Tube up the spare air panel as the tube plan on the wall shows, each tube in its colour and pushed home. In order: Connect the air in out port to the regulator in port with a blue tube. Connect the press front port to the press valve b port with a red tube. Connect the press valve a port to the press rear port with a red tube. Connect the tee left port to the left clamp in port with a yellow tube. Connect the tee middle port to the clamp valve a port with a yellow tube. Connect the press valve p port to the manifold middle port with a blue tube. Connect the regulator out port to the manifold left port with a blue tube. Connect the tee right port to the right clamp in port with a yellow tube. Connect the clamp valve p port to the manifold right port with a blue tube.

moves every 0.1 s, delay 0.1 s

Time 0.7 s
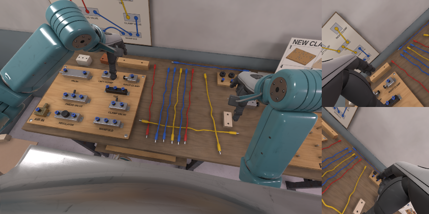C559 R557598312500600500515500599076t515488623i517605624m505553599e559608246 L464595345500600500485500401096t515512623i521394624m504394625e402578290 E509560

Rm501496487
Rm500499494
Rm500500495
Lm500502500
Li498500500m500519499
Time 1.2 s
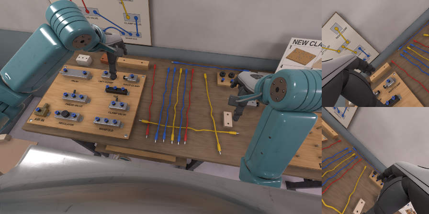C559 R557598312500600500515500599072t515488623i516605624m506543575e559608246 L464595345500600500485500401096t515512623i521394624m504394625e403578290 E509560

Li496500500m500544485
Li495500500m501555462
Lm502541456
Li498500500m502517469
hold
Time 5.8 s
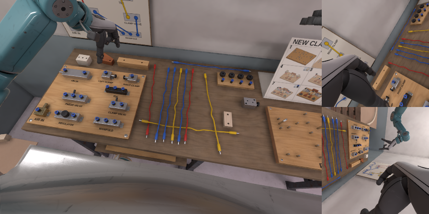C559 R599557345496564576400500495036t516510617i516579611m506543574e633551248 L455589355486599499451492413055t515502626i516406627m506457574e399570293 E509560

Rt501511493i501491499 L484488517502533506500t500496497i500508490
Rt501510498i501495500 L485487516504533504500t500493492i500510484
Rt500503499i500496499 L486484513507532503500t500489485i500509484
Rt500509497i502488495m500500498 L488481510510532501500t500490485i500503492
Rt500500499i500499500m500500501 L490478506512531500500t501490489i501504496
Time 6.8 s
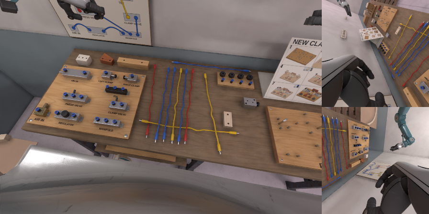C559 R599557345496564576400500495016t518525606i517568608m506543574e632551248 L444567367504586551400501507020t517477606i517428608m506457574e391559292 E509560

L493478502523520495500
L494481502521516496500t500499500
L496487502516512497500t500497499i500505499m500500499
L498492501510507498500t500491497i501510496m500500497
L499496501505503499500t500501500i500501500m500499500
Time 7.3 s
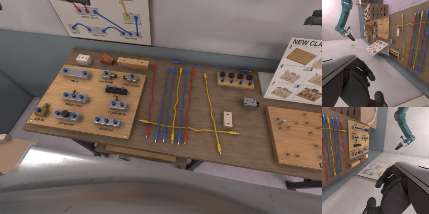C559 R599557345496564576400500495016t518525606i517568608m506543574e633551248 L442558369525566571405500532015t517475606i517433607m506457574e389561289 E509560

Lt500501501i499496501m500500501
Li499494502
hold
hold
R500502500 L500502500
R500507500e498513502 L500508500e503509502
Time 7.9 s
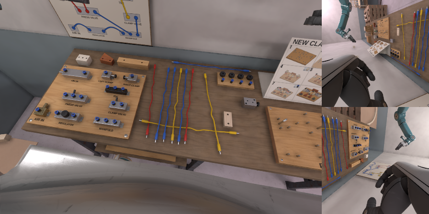C559 R599557345496564576400500495016t518525606i517568608m506543574e633551248 L442557369526564572406500534015t517474606i517431607m506457574e389561288 E509560

R500514500e496525505 L500515500e504518503
R500522501e496532505 L501522501499501500500e504524503
R500527501e497533504 L500526501e502526501
R500525500e498531503 L500525500e501526501
R500523500e498529503 L500523500e501526501
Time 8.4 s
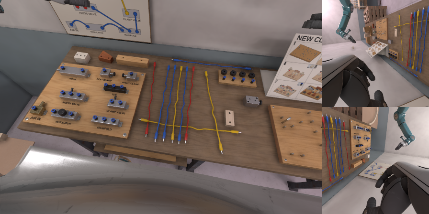C559 R599559344496564576400500495016t518525606i517568608m506543574e631556248 L442559368527564572406500535015t517474606i517431607m506457574e390564288 E509560

R500521500e499526503 L500521500e501524502
R500521501e499526503 L500521500e500523502
R500520500e499526504 L500521500e500523502
R500520500e499526503 L500520500e500523502
R500521500e499525503 L500520500e500523502
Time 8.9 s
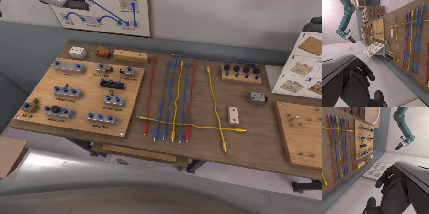C559 R598560342496564576400500495016t518525606i517568608m506543574e630561247 L441560365526564572406500535015t517474606i517431607m506457574e390567286 E509560

R500520500e500525503 L500520500e499522502
R500521500e499526504 L500521500e499523502
R500519500e499526504 L500519500e500523502
R500514499e499524505 L500514499e500521504
R500507499e499517505 L500507499e500514504
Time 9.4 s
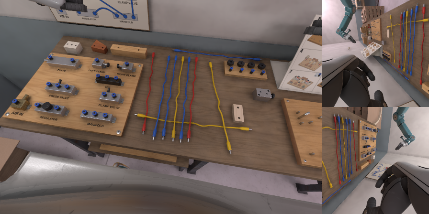C559 R598559339496564576400500495016t518525606i517568608m506543574e629563246 L441559362526565572406500535015t517474606i517431607m506457574e389567285 E509560

Re499508503
hold
hold
hold
hold
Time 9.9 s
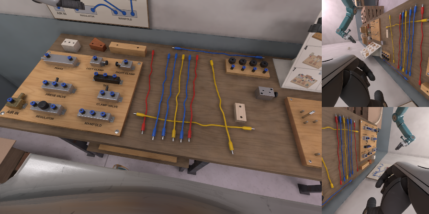C559 R598557338496564577400500495016t518525606i517568608m506543574e629562247 L441557361526564572406500535015t517474606i517431607m506457574e389566285 E509560

E503497
E519482
E543460
E560444
E556447
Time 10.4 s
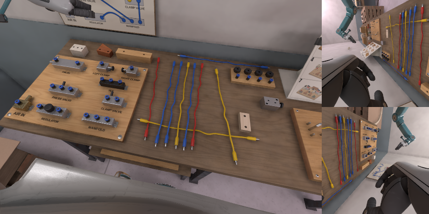C555 R605559330501564577400500502016t518525606i517568608m506543574e629564237 L450558364531564570409500541015t517474606i517431607m506457574e393567291 E513556

E536466
hold
hold
hold
hold
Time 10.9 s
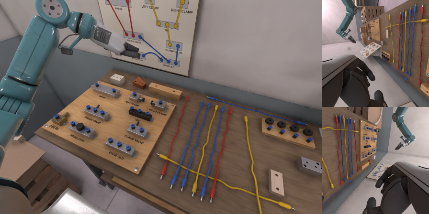C545 R622562305516564575402500521016t518525606i517568608m506543574e628567209 L477562369544564562419500558015t517474606i517431607m506457574e407571309 E525546

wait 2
L503504496498499501500
L507508491495499503500
L513515484491498506500i500501500
R500500500 L518522478486498508500i500500501
L523529471482497510500t500498499i500502499
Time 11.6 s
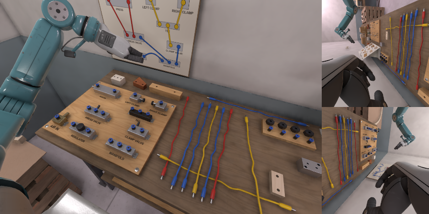C545 R622562305516564575402500521016t518525606i517568608m506543574e628567209 L480566366541570558418501557015t517474606i517432607m506457574e407571309 E525546

L527533467480497511500t501500500i500501500
L528535464478497512500t500498499i500502499
L529536464478497512500t500499500i500501500
L529536465478497512500t500497499i500502499
L528536466478496512500t500499501i500501501
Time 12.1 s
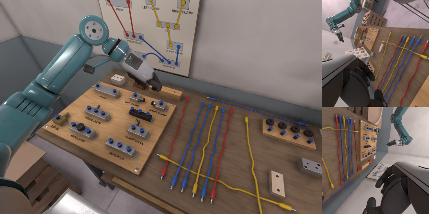C545 R622562305516564575402500521016t518525606i517568608m506543574e628567209 L493584348522593530414504551013t517473606i517433607m506457574e415575312 E525546

L528536466478496512500t500498500i500502500m500500499
L528537465478497512500t500500501i500500501m500500501
L528537465478497512500m500500501
L528538465478497512500i500501500
L528539466478496512500i500501500
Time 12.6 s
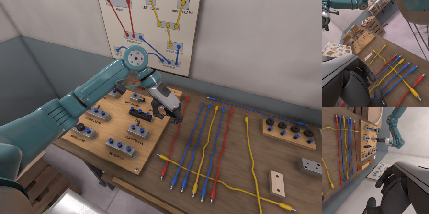C545 R622562305516564575402500521016t518525606i517568608m506543574e628567209 L508605326497599487410503543011t517471606i517434608m506457575e434584313 E525546

L528540466479496512500
L526542468483497510500
L524543469487498507500
L520541473491499504500
L516536478496499502500
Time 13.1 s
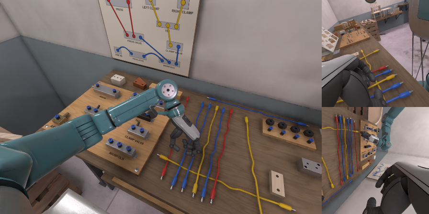C545 R622562305516564575402500521016t518525606i517568608m506543574e628567209 L522626308482588456407500538011t517471607i517435608m506457575e448593307 E525546

L511527485499499501500
L507518490
L504508495
hold
L500500500
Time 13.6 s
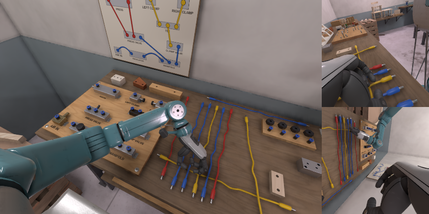C545 R622562305516564575402500521016t518525606i517568608m506543574e628567209 L526637302481587454407500537011t517471607i517435608m506457575e451596303 E525546

hold
hold
L499504500
L498509499501501499500
L496515497502501499500
L496519496503501499500
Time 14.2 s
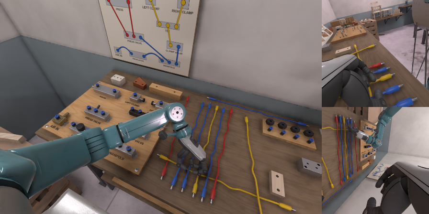C545 R622562305516564575402500521016t518525606i517568608m506543574e628567209 L525640301482588455407500538011t517471607i517435608m506457575e450597302 E525546

L496520496502501499500t500497499i500503499m500500499
L498518497501501499500t500498500i500502500
L499513498t501496499i501504499
L499509499t500499500i500501500m500500501
L498507499t500498499i500503499m500499500
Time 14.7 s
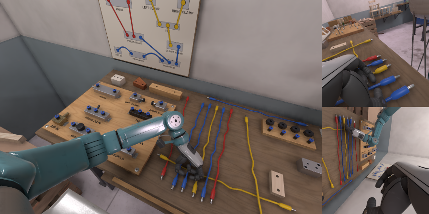C545 R622562305516564575402500521016t518525606i517568608m506543574e628567209 L525647300483589457408501539007t518469606i518437607m506457574e450599300 E525546

Lt500499501i500502501m500500501
Lt500496501i501504501
Li500504501
Lt499496500i500505500
Li500506500
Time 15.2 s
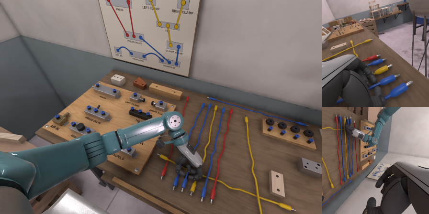C545 R622562305516564575402500521016t518525606i517568608m506543574e628567209 L525648301483589457408501539002t519466607i518441608m506457574e450599300 E525546

Lt499497500i501506500
Li501506499
Lt499497500i501506499
Lt499502500i501506498
Lt500497498i501505497m500499500
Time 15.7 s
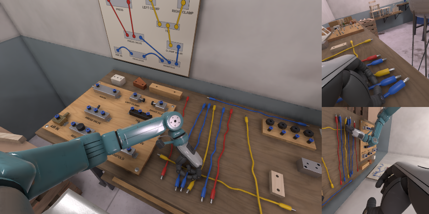C545 R622562305516564575402500521016t518525606i517568608m506543574e628567209 L525648301483589457408501539000t518465607i519447609m506457574e449599300 E525546

Lt501487492i503513490m500500498
Lt502478486i505519484m500500497
Lt502476485i505521482m500500497
Li505521483m500500497
Lt502479487i505520485m500500497
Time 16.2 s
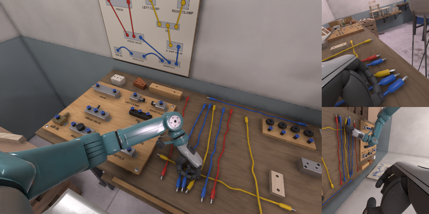C545 R622562305516564575402500521016t518525606i517568608m506543574e628567209 L525648300483589457408501539000t519461604i519449607m506456572e449599300 E525546

Lm500500497
Lt502479486i505521483m500500497
Lm500500497
L499504499m500500497
Lt503478486m500500497
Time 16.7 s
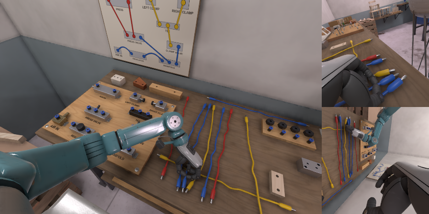C545 R622562305516564575402500521016t518525606i517568608m506543574e628567209 L524648300483589457408501539000t518461605i519448608m506456568e449599300 E525546

Lm500500497
L499503499m500500497
L499501499
L499495500t503478485m500499498
L500489502501501501500
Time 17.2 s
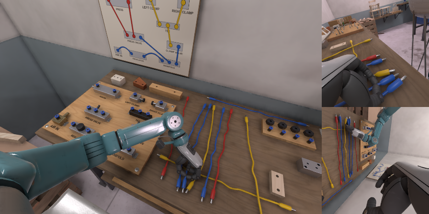C545 R622562305516564575402500521016t518525606i517568608m506543574e628567209 L524647300483589457408501539000t518462605i519448608m506455563e449599300 E525546

L501478504504502500500
L501468506506503499500
R497501500 L501458508509506499500
R494502500 L502451510513508499500
R487505501501499500500 L503445513517510499500
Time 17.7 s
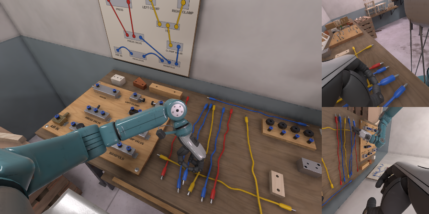C545 R622562305516564575402500521016t518525606i517568608m506543574e628567209 L525632304481593469411496545000t518462605i519448608m506455562e448596304 E525546

R479509501502498500500 L503443515520512498500
R469513502503498500500 L503443519522513498500
R460515502503497499500 L503445523523513498500
R452518502503496499500 L504446527523514498500
R447521503504496500500t500501500 L505449531523514498500e508453524
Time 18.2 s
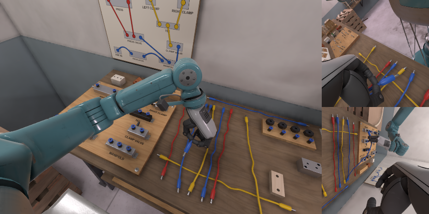C545 R604569306514561578401500517016t518525606i517568608m506543574e625574207 L526600317482597515423477560000t518461605i519448608m506455562e455577319 E525546

R445522503504496500500 L505450534524514497500e505452521
R444523503504496500500 L504451535524513497500e504457516
R447525505505496500500 L504452535523514498500e501455513
R450528508505495500500i500499500 L504453535523514498500e499457510
R454532511504495499500 L504453535523513497500e496462507
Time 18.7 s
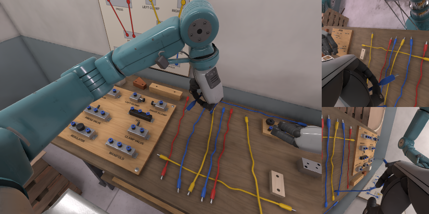C545 R578580308509555583401499511015t518526606i517568608m506543574e620583208 L529576335493584553436455563000t518461605i519448608m506455562e456557326 E525546

R457536513504496499500 L504454535523513497500e497470504
R463537514504496500500 L504454535524513497500
R469537515503496500500 L504454535523513497500
R476533514503497499500 L503457533522512498500
R481526512503498499500 L502460530520511498500
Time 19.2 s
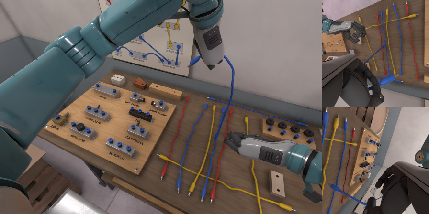C545 R558598315503549587400500504014t518526606i517568608m506543574e607596213 L531551354513555582448433553000t518461605i519448608m506455562e454541328 E525546

R487519508 L502466525517510498500
R492512505501499500500 L502473520514508498500
R496506502 L502481515510506499500
L501488510507503499500
L500494505
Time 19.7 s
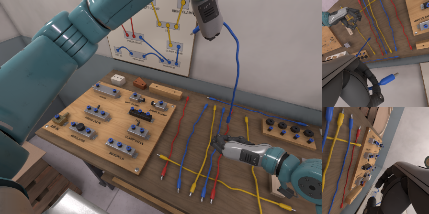C545 R553606318502546589400500502014t518526606i517568608m506543574e602600214 L532535366526532591453422541000t518461605i519448608m506455562e452535328 E525546

R500500500 L500498501501501500500
hold
L500500500500500500500
hold
hold
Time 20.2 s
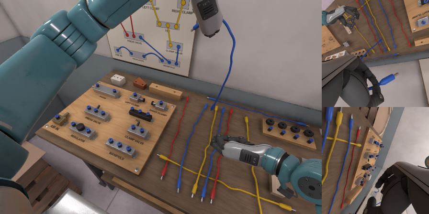C545 R553606318502547588400500502014t518526606i517568608m506543574e602600214 L532535367527531591454421541000t518461605i519448608m506455562e451534328 E525546

hold
hold
hold
hold
hold
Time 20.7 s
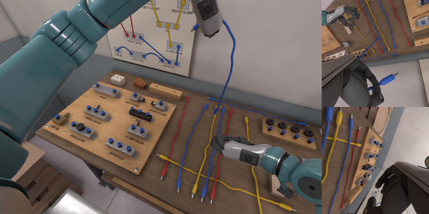C545 R553606318502547588400500502014t518526606i517568608m506543574e602600214 L532535367527531591454421540000t518461605i519448608m506455562e451535328 E525546

hold
hold
hold
hold
hold
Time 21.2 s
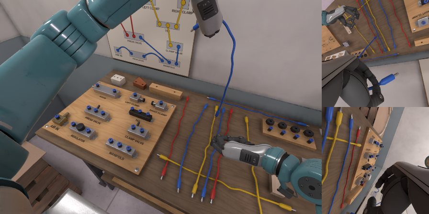C545 R553606318502547588400500502014t518526606i517568608m506543574e602600214 L532535367527531591454421540000t518461605i519448608m506455562e451535328 E525546

hold
hold
hold
hold
R501500505
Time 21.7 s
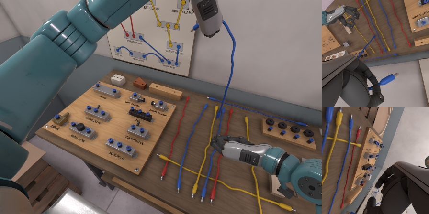C545 R553606318502547588400500502014t518526606i517568608m506543574e602600214 L532535367527531591454421540000t518461605i519448608m506455562e451535328 E525546

R501501511501500500500
R502501519502500500500
R504502527503500500500e493501519
R506502536505500500500
R506502540505500500500
